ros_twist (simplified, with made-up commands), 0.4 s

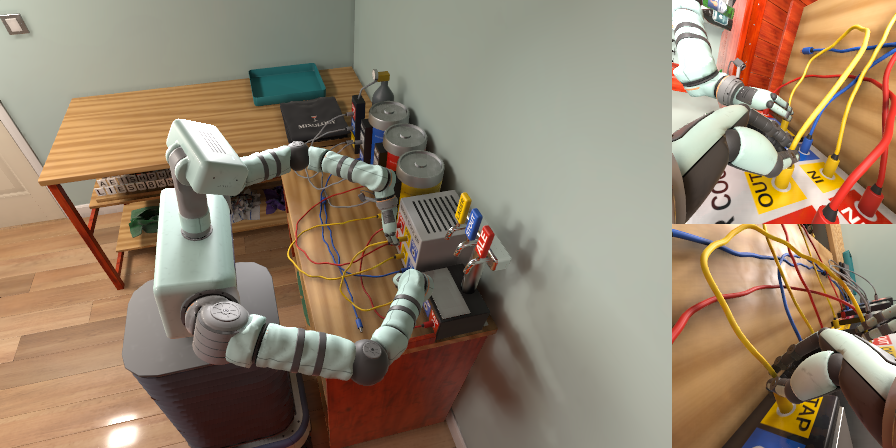R 577 -44 50, 36 1 -93, -23 97 -7, 2, tips 14 32 104, 21 47 106, 4 47 105. L 582 102 134, 36 -2 -93, 24 97 7, 0, tips 15 -37 103, 20 -46 106, 4 -47 105. Base. Camera 206 -700 1114, 16 67 -72, 97 -23 -1

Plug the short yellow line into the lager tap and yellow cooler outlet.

right_twist: {linear: {x: -0.058, y: -0.001, z: 0.080}, angular: {x: 0.01, y: 0.00, z: -0.08}}
right_gripper: {position: 0.021}
right_thumb: {thumb_x: -0.002, thumb_y: -0.020, thumb_z: 0.004}
right_index: {index_x: -0.002, index_y: 0.011, index_z: -0.002}
right_middle: {middle_x: -0.001, middle_y: 0.013, middle_z: 0.002}
left_twist: {linear: {x: -0.058, y: 0.003, z: 0.078}, angular: {x: -0.01, y: 0.00, z: 0.08}}
left_gripper: {position: 0.022}
left_thumb: {thumb_x: -0.002, thumb_y: 0.021, thumb_z: 0.003}
left_index: {index_x: 0.000, index_y: -0.014, index_z: 0.000}
left_middle: {middle_x: 0.000, middle_y: -0.012, middle_z: 0.001}
cmd_vel: {linear: {x: 0.000, y: 0.000}, angular: {z: 0.000}}
